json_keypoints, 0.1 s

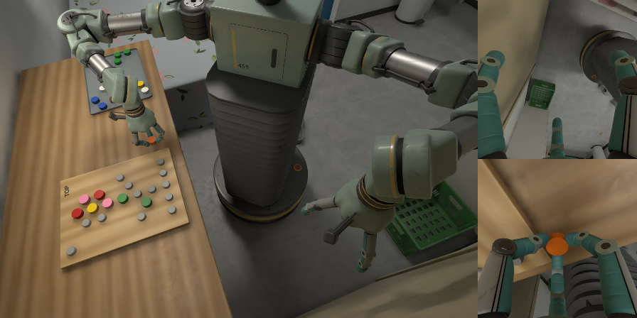R 334 -313 829, 0 0 -100, -97 24 0, 25, tips 0 -21 146, 18 10 146, -18 10 146. L 495 329 1042, 0 0 -100, 0 -100 0, 142, tips 0 82 147, 71 -41 147, -71 -41 147. Base. Camera 724 207 1574, -48 -22 -85, -37 93 -4
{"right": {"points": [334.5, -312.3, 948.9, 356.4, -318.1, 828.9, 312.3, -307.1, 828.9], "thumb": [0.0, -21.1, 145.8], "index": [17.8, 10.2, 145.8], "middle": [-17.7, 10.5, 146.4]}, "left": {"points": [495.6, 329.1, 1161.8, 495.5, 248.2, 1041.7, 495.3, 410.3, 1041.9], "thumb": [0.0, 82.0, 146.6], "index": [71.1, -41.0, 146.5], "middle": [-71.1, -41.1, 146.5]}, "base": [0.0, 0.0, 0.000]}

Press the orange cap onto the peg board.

{"right": {"points": [372.8, -318.7, 980.7, 387.9, -320.7, 860.7, 357.1, -317.4, 860.7], "thumb": [0.0, -11.4, 141.7], "index": [5.1, 3.7, 139.6], "middle": [-4.5, 2.8, 139.9]}, "left": {"points": [495.7, 329.2, 1161.7, 495.6, 248.3, 1041.5, 495.4, 410.4, 1041.9]}, "base": [-0.3, 0.0, 0.000]}
